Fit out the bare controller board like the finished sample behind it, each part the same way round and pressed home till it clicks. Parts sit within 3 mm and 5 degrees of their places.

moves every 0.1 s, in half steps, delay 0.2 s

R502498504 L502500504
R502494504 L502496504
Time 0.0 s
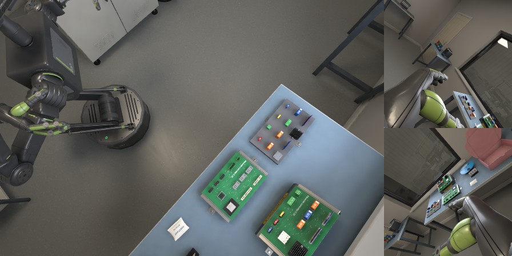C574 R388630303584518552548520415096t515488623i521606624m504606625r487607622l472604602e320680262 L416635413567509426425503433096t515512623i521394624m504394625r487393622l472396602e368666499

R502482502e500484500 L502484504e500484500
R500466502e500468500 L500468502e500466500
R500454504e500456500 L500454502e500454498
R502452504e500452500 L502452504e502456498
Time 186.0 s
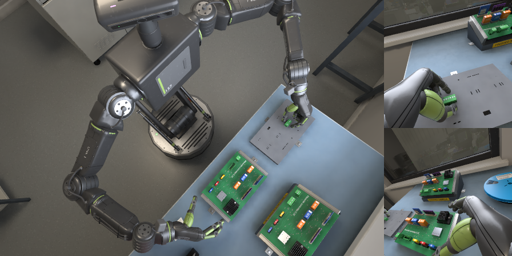C574 R500684226556553564575500434096t515488623i521606624m504606625r487607622l472604602e391674250 L588701311472589465423501563010t515471625i515435626m506457574r490460566l479461559e576653420

Lt500495500i500506500
Lt500498499i500503499
Lt500494498i501507497m500500499r500500499l500500499
L498496502t501490496i502511495m500500497r500500497l501500497
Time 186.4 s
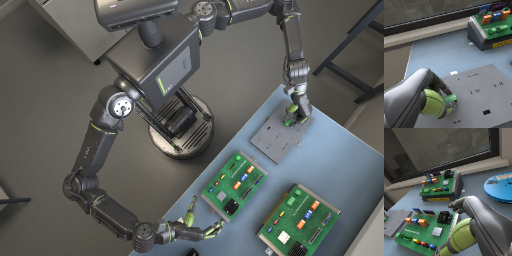C574 R500684226556553564575500434096t515488623i521606624m504606625r487607622l472604602e391674250 L588701311472589465423501563004t515467625i515440627m506456574r490460566l479461559e576653420

L498484502
L496470498t501489497i502511497m500500497r500500497
L481462488m500500497r500500497l501499497
L461458473m500500497
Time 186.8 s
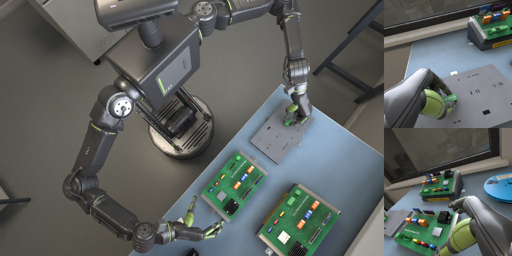C574 R500684226556553564575500434096t515488623i521606624m504606625r487607622l472604602e391674250 L588700311472589465423501563003t515467624i516441625m506456572r490460563l479461557e576653421

L442462461m500500497r500500497
L427468451m500500497r500500497l500500498e513486447
L421472445e514484434
L416478443m500500497r500499498l500500498
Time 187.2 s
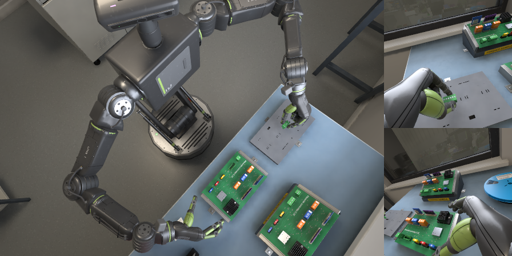C574 R500684226556553564575500434096t515488623i521606624m504606625r487607622l472604602e391674250 L580692305472589465423501563003t515467624i516441626m506456569r490460560l479460554e578651416

L416484441
L416484441m500500497r499499498l500499499
L416488443
L416492443
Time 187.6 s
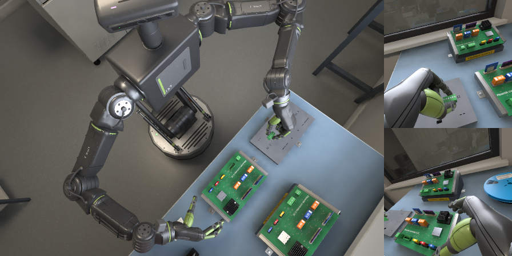C574 R500684226556553564575500434096t515488623i521606624m504606625r487607622l472604602e391674249 L562687293472589465423501563003t515467624i516441626m507456565r491459558l479460552e580649399

L416496443m500499499r500498499l500499499
L419500445
L423504449498500500500
L431510454
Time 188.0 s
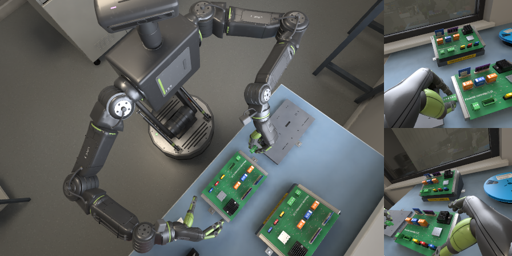C574 R500684226556553564575500434096t515488623i521606624m504606625r487607622l472604602e391674249 L542686278472589465423501563003t515467624i516441626m507455563r490458556l478459551e577648374

L445514465
L459518474
L475520486
L489520495
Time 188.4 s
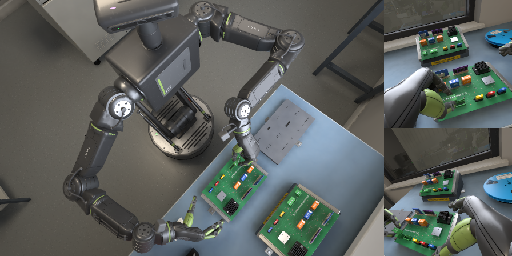C574 R500684226556553564575500434096t515488623i521606624m504606625r487607622l472604602e391674249 L528689268472589464423501563003t515467624i516441626m507455563r490457556l478458551e571650360

hold
L500502502
hold
hold
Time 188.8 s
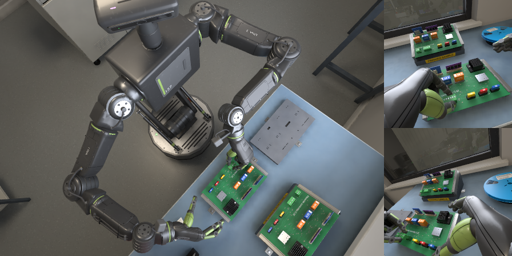C574 R500684226556553564575500434096t515488623i521606624m504606625r487607622l472604602e391674249 L525692267472589464422501563003t515467624i516441626m507455563r490457556l478458551e570652359

L500498504502498504500
L502498504505496506500
L502500504
L500502504502500502500
L500506504
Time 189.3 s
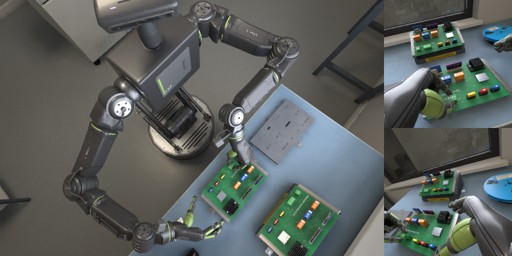C574 R500684226556553564575500434096t515488623i521606624m504606625r487607622l472604602e391674249 L526693267470589465421498562003t515467624i516441626m507455563r490457556l478458551e570652358

L500506502
L500506502
L500506502
hold
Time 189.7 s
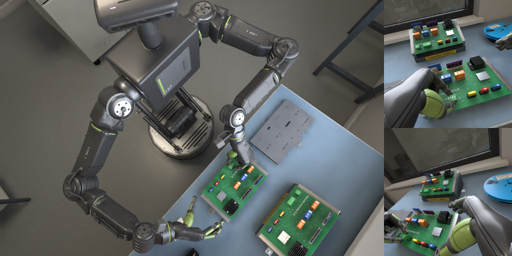C574 R500684226556553564575500434096t515488623i521606624m504606625r487607622l472604602e391674249 L526694267470589466422497562003t515466624i516441626m507455563r490457556l478458551e570653358

L500500504t502489497
hold
hold
hold
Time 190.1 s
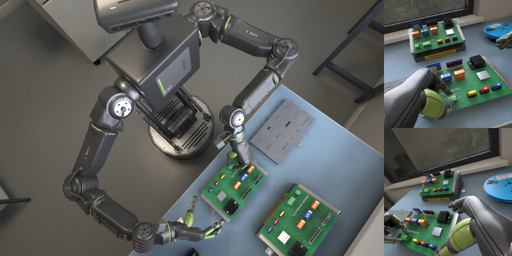C574 R500684226556553564575500434096t515488623i521606624m504606625r487607622l472604602e391674249 L526695267470589466422497562003t515467625i516441626m507455563r490457556l478458551e570653359

hold
hold
L498500504
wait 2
Lt501492498i501508498
Lt500497499i500503499
Lt500501500i500499500
Lt500503500i500497500
Lt500505500i500495500
Lt500508500i499491499m500502503r500502504l500501504
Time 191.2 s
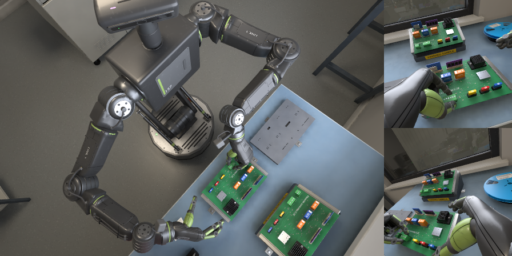C574 R500684226556553564575500434096t515488623i521606624m504606625r487607622l472604602e391674249 L526695267470589466422497562005t515467625i516440626m507455563r490457556l478458551e570653359

Lt500505500i499493499m500502505r500501504l500501503
L500496502i499497500m500501507r500502507l501502506
L500494502m500500506l500501503
L500486502i500501500m500500506r500500504l500500503
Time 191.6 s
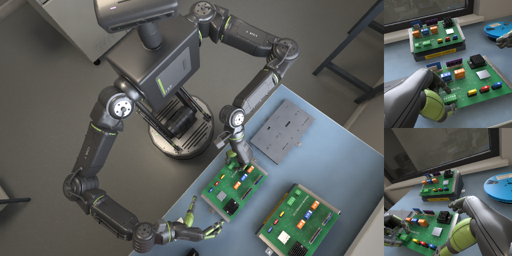C574 R500684226556553564575500434096t515488623i521606624m504606625r487607622l472604602e391674249 L526695267470589466422497562015t515474625i515432625m507457567r490459559l478459554e570653359

L500478504r500500502l500500502
L497480506498502500500r500500502
L493488509498506498500
L487494513498510496500m499499501r500500502l501500501
